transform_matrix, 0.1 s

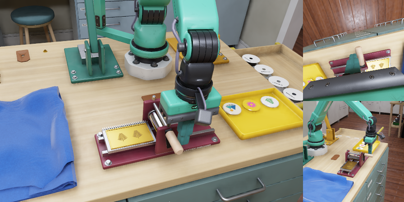R 387 286 113, 0 0 -100, 72 -69 0, 0. Camera 820 401 549, -72 -33 -61, -46 89 6
matrix: 0.689 0.725 -0.003 0.387 0.725 -0.689 -0.002 0.286 -0.003 -0.001 -1.000 0.113; gripper: 0.000

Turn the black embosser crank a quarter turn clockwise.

matrix: 0.689 0.725 -0.003 0.405 0.725 -0.689 -0.002 0.268 -0.003 0.000 -1.000 0.106
